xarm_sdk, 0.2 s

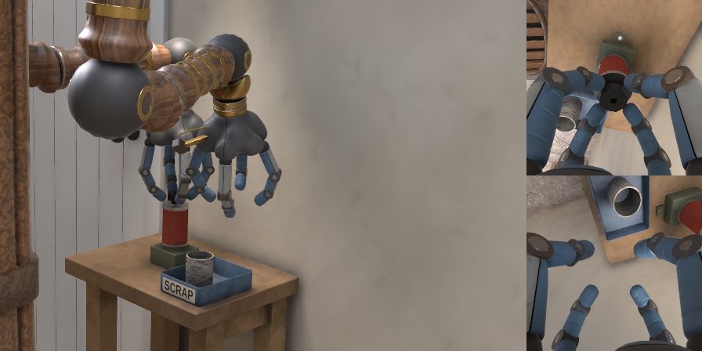R 510 -65 1008, 28 12 -95, 84 44 31, 74, tips 0 -47 179, 46 0 178, 0 46 179, -46 0 179. L 573 142 959, 1 0 -100, 55 83 1, 41, tips 0 30 178, 30 0 178, 0 -31 178, -30 0 178. Camera -745 -1060 1450, 78 58 -24, 61 -79 5
right.set_servo_cartesian([510.5, -65.1, 1008.3, 162.1, 1.4, 117.2])
right.set_gripper_position(320)
right.move_thumb(0.0, -46.8, 178.7)
right.move_index(46.2, -0.1, 178.3)
right.move_middle(-0.3, 46.3, 178.6)
right.move_ring(-46.3, 0.1, 178.6)
left.set_servo_cartesian([573.3, 141.8, 959.1, 179.5, 0.2, 146.6])
left.set_gripper_position(180)
left.move_thumb(0.0, 30.4, 178.2)
left.move_index(30.3, 0.3, 178.1)
left.move_middle(0.0, -30.6, 178.0)
left.move_ring(-30.4, 0.5, 178.1)

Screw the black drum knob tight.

right.set_servo_cartesian([510.3, -65.2, 1008.4, 162.1, 1.4, 117.2])
right.move_thumb(0.0, -46.5, 178.7)
right.move_index(46.3, -0.1, 178.3)
right.move_middle(-0.3, 45.7, 178.5)
right.move_ring(-45.9, 0.1, 178.5)
left.set_servo_cartesian([573.2, 141.3, 959.3, 179.6, 0.1, 170.1])
left.set_gripper_position(188)
left.move_thumb(0.0, 31.1, 178.8)
left.move_index(31.2, 0.3, 178.9)
left.move_middle(0.4, -31.9, 178.9)
left.move_ring(-31.1, 0.5, 178.8)
